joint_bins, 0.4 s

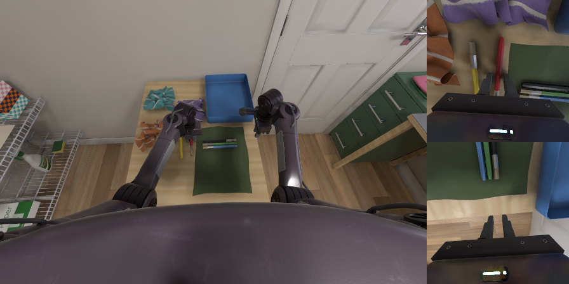R joints 18 -3 10 79 -44 -99 -56, 530 -218 841, 0 0 -100, 100 1 0, 19. L joints 22 -4 -15 63 -13 -85 30, 542 89 775, 0 0 -100, 3 -100 0, 26. Torso joints 807. Base. Camera 122 -3 1500, 49 -2 -87, -4 -100 0

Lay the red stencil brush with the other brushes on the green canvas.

128 128 128 128 128 128 128 43 128 128 128 128 128 128 128 50 128 128 128 128
